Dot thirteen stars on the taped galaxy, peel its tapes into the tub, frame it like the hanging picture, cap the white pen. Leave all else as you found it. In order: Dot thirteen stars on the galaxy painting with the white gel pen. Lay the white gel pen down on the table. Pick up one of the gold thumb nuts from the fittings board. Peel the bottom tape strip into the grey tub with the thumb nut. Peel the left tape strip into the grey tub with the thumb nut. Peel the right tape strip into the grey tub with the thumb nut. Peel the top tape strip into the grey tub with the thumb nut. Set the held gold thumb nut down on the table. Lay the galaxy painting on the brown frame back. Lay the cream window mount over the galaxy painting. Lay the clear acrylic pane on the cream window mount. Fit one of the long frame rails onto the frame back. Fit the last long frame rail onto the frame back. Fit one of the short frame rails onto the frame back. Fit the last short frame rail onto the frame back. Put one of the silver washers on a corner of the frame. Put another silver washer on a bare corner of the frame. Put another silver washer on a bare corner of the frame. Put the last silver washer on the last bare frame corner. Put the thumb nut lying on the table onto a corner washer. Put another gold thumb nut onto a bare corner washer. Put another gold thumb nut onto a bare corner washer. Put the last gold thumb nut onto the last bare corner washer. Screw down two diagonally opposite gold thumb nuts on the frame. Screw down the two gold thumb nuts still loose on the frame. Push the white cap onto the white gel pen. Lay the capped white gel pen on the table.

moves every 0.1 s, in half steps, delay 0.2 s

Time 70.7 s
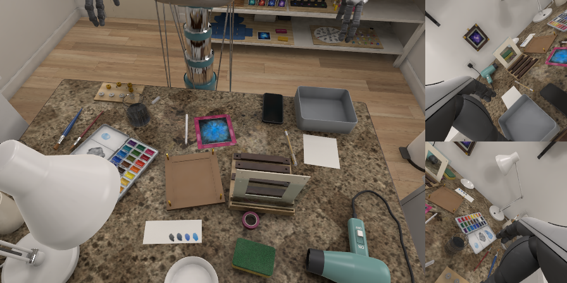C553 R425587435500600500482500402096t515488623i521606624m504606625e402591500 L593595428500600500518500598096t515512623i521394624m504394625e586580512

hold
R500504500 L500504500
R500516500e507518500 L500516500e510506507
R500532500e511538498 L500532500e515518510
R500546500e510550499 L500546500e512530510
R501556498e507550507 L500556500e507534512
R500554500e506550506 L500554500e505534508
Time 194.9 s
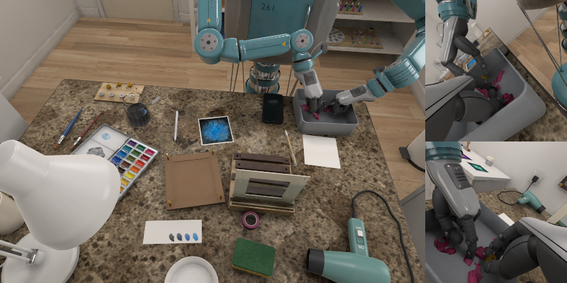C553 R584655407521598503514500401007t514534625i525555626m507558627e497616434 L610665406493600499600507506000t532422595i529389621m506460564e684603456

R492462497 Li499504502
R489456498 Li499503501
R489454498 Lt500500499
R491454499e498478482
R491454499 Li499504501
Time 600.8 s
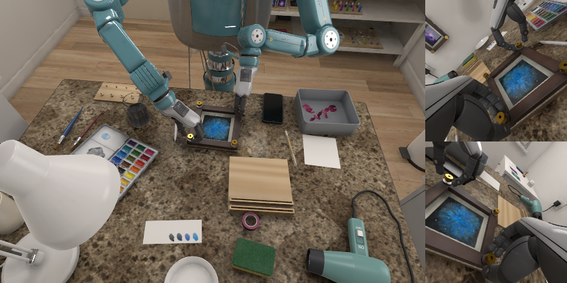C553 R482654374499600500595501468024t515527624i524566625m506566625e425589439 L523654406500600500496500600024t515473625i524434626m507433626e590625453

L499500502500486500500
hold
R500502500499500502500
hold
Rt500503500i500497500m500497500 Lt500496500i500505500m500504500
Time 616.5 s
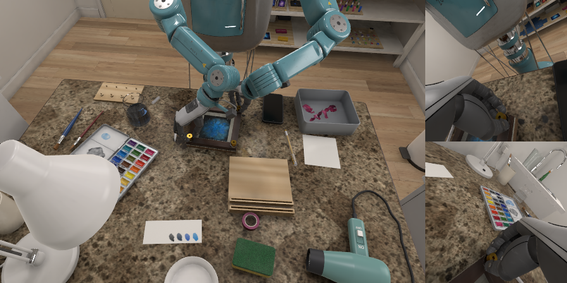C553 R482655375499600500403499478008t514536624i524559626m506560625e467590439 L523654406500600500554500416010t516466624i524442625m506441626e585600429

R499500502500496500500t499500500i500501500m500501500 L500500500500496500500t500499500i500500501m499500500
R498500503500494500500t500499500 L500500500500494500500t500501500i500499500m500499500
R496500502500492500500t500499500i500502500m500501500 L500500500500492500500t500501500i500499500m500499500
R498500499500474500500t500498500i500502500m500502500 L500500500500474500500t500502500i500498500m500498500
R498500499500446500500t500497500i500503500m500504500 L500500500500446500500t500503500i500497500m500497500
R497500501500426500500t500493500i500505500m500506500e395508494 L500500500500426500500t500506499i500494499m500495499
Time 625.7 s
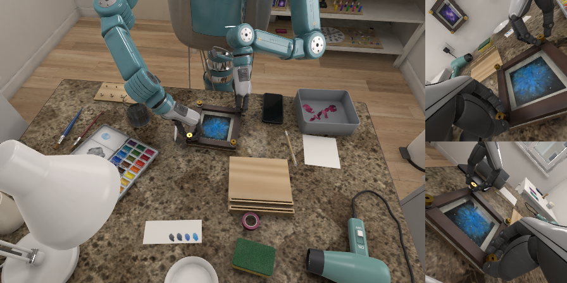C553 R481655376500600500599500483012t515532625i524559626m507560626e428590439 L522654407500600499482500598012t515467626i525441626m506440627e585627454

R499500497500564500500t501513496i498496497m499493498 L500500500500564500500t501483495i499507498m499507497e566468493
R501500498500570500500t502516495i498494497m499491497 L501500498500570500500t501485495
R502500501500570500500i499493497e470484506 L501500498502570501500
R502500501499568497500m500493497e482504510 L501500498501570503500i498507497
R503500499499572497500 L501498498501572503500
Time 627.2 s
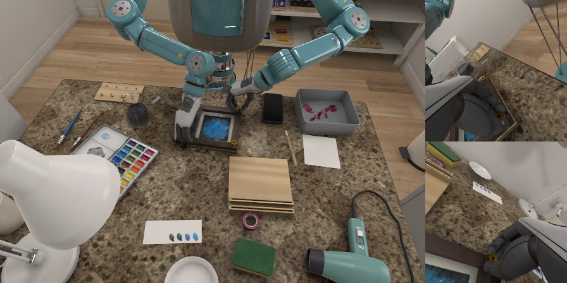C553 R482655374501600499434500425008t515535624i524558625m506559625e444596439 L523655406500600500593500463008t517464624i524441625m505442625e598602435

R502498501502564501500 L499498502500564500500t497487496
R501500503502552501500 L499498502500552500500
R502500504500530500500 L499498502501530498500
Rt501512496i499495498
Rt501509497i499496499m500494498
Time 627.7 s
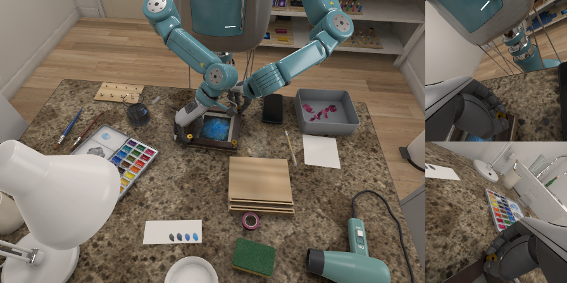C553 R482655374500600500404500474008t515535624i524558625m506559625e465591439 L523655406499600500558501418008t516464624i524441625m505442625e587600429

hold
R499500502500498500500t500506498i499497499m500496498 Lt498492498i499504499m500504499
R499500502500496500500t500501500i500499500m500499500 L500498500500496500500t500499500i500501500m500501500
R499500502500494500500t500499500i500500499m500501500 L501498503500494500500t500501500i500499500m500499500
R501500503500494500500t500499500i500501500 L501500503500492500500t500501500i500499500m500499500
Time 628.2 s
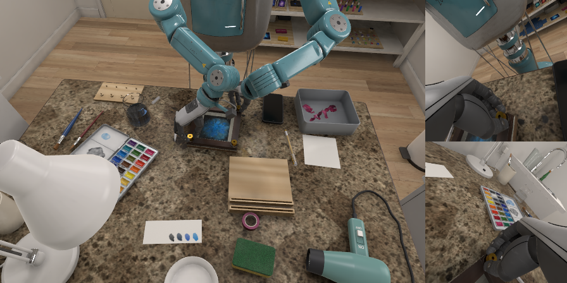C553 R482655375500600499403500477009t515535624i524559626m507559626e466591439 L523655406500600501554500416008t516464624i524441625m505442625e585600428

R500500500500482500500t500498500i500502500m500502500 L502500501500482500500t500501499i500498499m500498499
R501500498500456500500t500498500i500503500m500503500 L502500501500456500500t500502500i500497500m500497500
R500500500500434500500t500494500i500506500m500507500e404510493 L500500500500434500500t500507499i500493500m500493499
R499500502502418501500t500495500m500506499 L500500500500418500500t499507500i500495501
R499500502502406501500m500503500 L502502501500404500500t499504500i500498500m501497500
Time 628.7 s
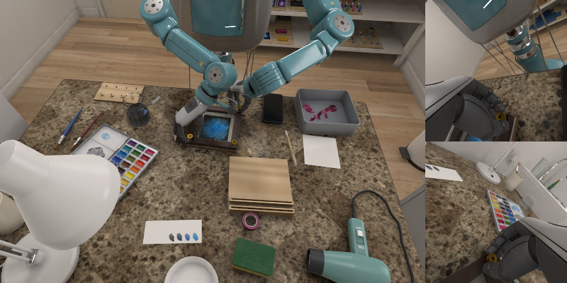C553 R482655374500600499408500461015t515532625i524561626m507562626e457593438 L523655406500600500568500427014t516468625i524438625m505439625e590601431

R499500502500398500500e390490508 L501502503500398500500
R499498502501396498500 L501500503500398500500
R500498500501398498500 L499498502500398500500e539522547
R500500500501398498500 L499500502500398500500
R500500500500402500500e443472511 L500500500499402502500
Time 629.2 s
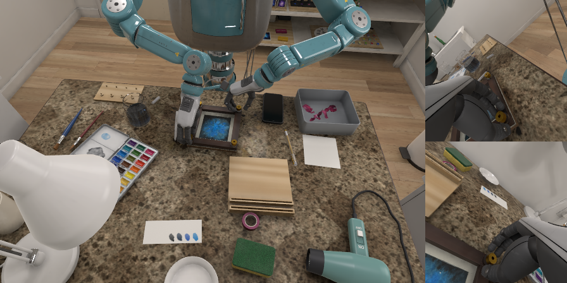C553 R482655375499600500478500402024t515527625i524566626m507567626e425591440 L523655406501600500599499512024t515473625i524434625m506434625e609605445

R499498497500414500500 L498500499499412502500
R499498497501422498500e483464496 L498500499500420500500
R499498497501428498500 L498500499500426500500
R498496496500434500500 L501500498500432500500
R499498497500436500500 L500502500500436500500
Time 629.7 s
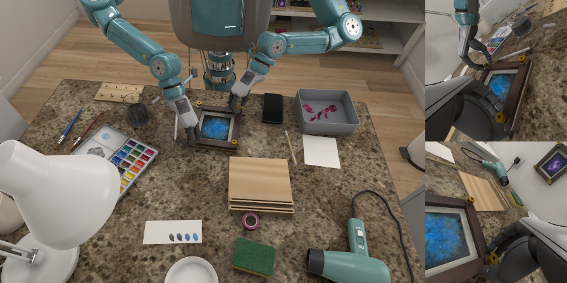C553 R482655375499600500556501417024t515527625i524566626m507567626e417583441 L522654407500600500559500581024t515473625i524434625m506434625e604616452

R500500496500436500500 L500500500499436497500
R501502498500430500500 L498500499499430497500
R501500498500424500500e563536488 L498500499501424498500
R502500501500432500500 L499502502500434500500
R502502504500460500500 L499502502498464499500
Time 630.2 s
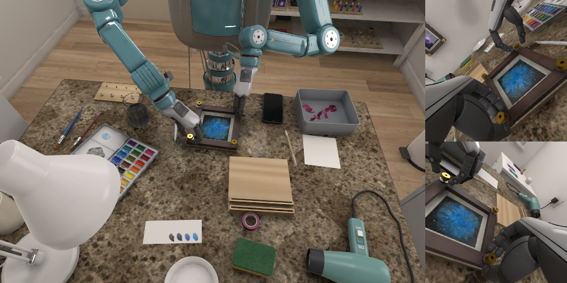C553 R481655374499600500593501464024t515527625i524566626m507567626e425590439 L522654406500600500501500600024t515473625i524434625m506434625e588626454

L500500500
L500500500501500498500
hold
hold
hold
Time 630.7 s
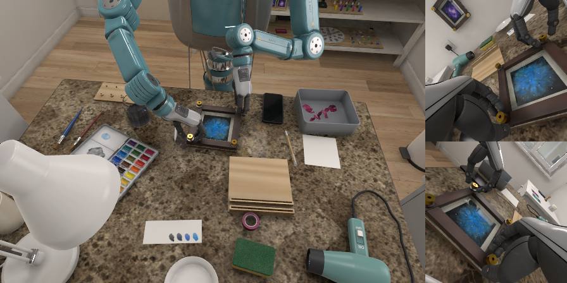C553 R482655375500600500599500488024t515527625i524566626m507567626e431591438 L522655407500600500477500597024t515473625i524434625m506434625e583628455

R500498500500502500500t500503500i500497500m500497500 L498500499500502500500t500497500i500501500m500502500
R499500502500504500500t500506500i500494500m500494500 L497500501500504500500t500493500i500505500m500505500
R497500501500506500500t500506500 L499500502500506500500m500505500
R500500500500506500500t500505500i499494500m500494500 L500500500500506500500t500494500i500505500m500505500
R500500500500508500500t500505500i499494500m500494500 L500500500500508500500t500495500i500505500m500505500
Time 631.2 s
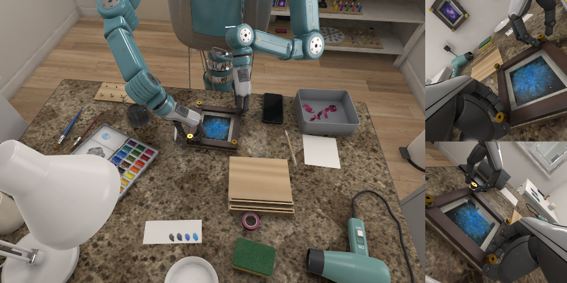C553 R482655375499600500599500485015t515532625i524561626m507562626e430591438 L522655407500600500480500598015t515468625i524438625m506438625e584628454

R500500500500516500500t500500499i500494500m500499500 L500500500500516500500t500500499i500505500m500501500
R498502499500538500500t500504499i500498499m499497498 L500500500500538500500t500497499i499501500m500502499
R498502499500562500500t501510497i499497498m499495497 L500502500500562500500t500491497i499503498m500504497
R497500501500572500500t501515495i498495497m499492496 L502500501500572500500t501486496i498505498m500506497
R499500502498572499500i498493498m500492497e461490513 L503500499502572501500t501485495m500506497
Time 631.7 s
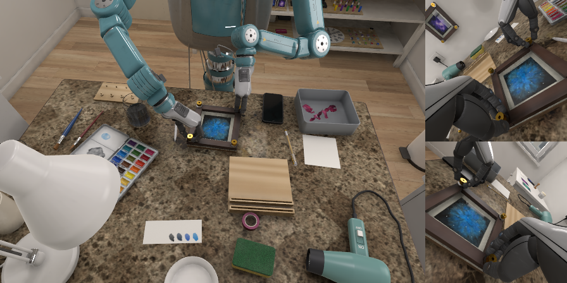C553 R482655375499600500591501459010t515534624i524558626m506560626e422590441 L522655407500600500508500600011t516466624i524441626m506440625e591625454

R502500501499572497500t502513496i498492498e477510514 L501500498501570503500i499506498
R502500501499574497500 L501500498501572503500t499487496
R502500501500580500500i499493497 L501500498500578500500t499488496
R501500498500586500500 L501500498500584500500
R501500498498594499500 L501500498502592501500
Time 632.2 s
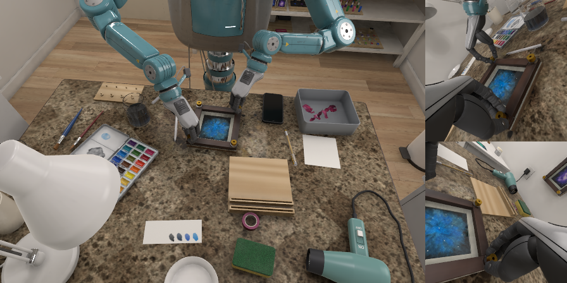C553 R482655375499600500546500411008t514535624i524557626m507560626e417591443 L523655407501600500569499573009t517464624i524441625m507441625e606614451

R501500498498598499500 L499500497502598501500
R501500498500602500500 L499500497501600503500
R501498498500606500500e595514483 L499498497501604503500
R503498499500608500500t504514496 L501498498500606500500
R502500501502608501500e616488482 L500500500500606500500
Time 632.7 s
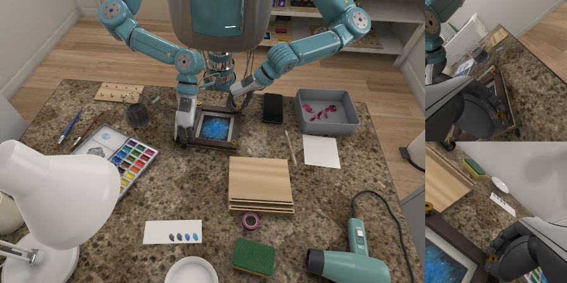C553 R482655375500600499459500409008t514535624i524556625m507559626e433598441 L523655406500600500600500493009t517464624i524441625m507441625e605604441

R502502504502594501500e607470481 L497498501500594500500
R502500501502576501500e594462487 L497498501500576500500t498488496m499506498
R500498500500564500500 L497498501500566500500
R502498501500554500500 L500498500500554500500
R501500503500530500500t504512496i498494498 L500498500500530500500
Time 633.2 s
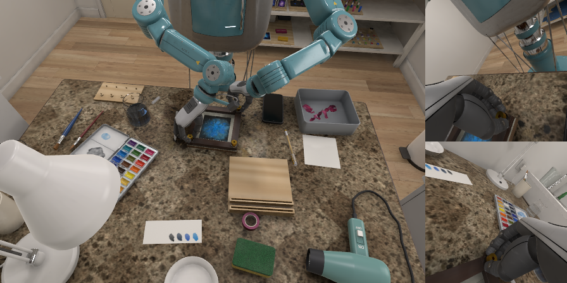C553 R482655374500600500409500459008t514535624i524557625m507559626e454594438 L523655406500600500570500428009t516464624i524441625m506441625e592602432

hold
Rt504513496i498493498
Ri498492497
Rt501508497i499495498m500495498 Lt498492498i499504499m500504499
R500500500500498500500t500502500i500499500m500499500 L499500502500498500500t500498500i500501500m500501500
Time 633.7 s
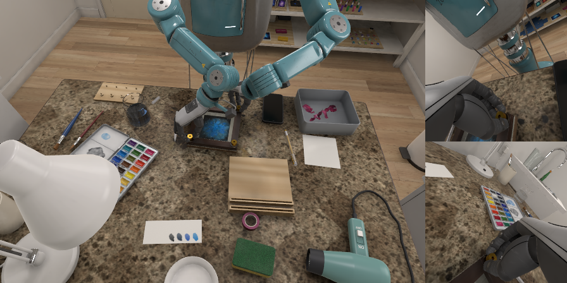C553 R482655375500600499403500477008t516535624i524558626m507559626e466591439 L523655406500600500555501416008t516464624i524441625m506441625e585600429

R499500502500496500500t500499500i500501500m500501500 L501498503500496500500t500501500i500499500m500499500
R499500502500492500500t500499500i500502500m500502500 L501500503500494500500t500501500i500499500m500498500
R500500500500484500500t500498500i499502500m500502500 L500500500500484500500t500501499i500498499m500498499
R501500498500460500500t500498500i500502500m500503500e438508493 L500500500500458500500t500502500i500497500m500497500
R498500499500436500500t500494500i500507500m500507500 L502500501500436500500t500505500i500494500m500495500
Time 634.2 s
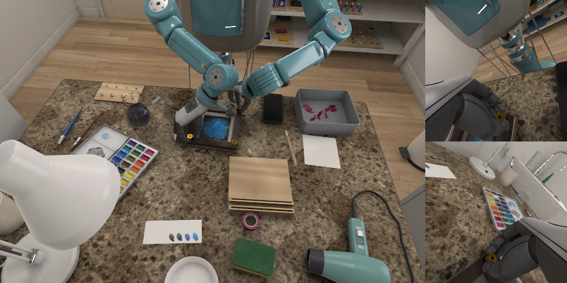C553 R482655375500600499404500471013t516533625i525560626m507561626e462592439 L523655406500600500560500420013t516467625i524439625m506439625e587601430

R499500502502420501500i500506500m500506499 L502500501500420500500t499506500
R499500502502406501500t499497500m500503500e389498502 L500500500500406500500t499504500
R500498500500398500500t499499500i499501500 L500500500500398500500m501499500
R499498502500396500500m500499500 L501500503500396500500i499500500
R499500502501396498500e411478516 L500500504500398500500
